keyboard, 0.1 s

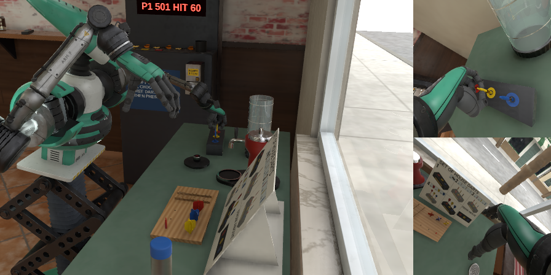R -125 263 858, 0 100 0, 99 0 -16, 96, tips 15 -12 123, 21 106 124, 4 106 125, -13 107 122, -28 104 102. L 57 590 1622, -7 99 9, -79 0 -61, 0, tips 17 -37 105, 21 -54 108, 6 -44 66, -10 -41 58, -21 -41 53. Base. Camera 669, 1 36 93, 100 -2 0

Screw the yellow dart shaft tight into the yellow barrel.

L> d1 e11 ring 0 -1 -2 little 0 0 -1
